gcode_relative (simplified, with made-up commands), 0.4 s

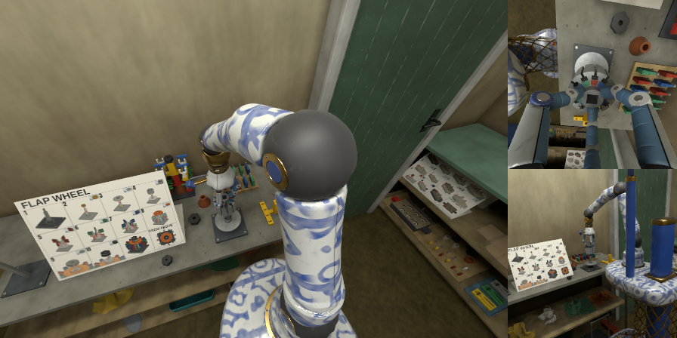R 431 106 199, 2 0 -100, 93 -38 2, 27, tips 0 -22 145, 19 11 145, -18 10 144. Base. Camera 18 127 748, 67 -21 -72, -30 -96 0

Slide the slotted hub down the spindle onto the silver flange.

G91 G1 X0.3 Y-0.2 Z-11.4 A0.0 B0.0 C0.0 S12.2
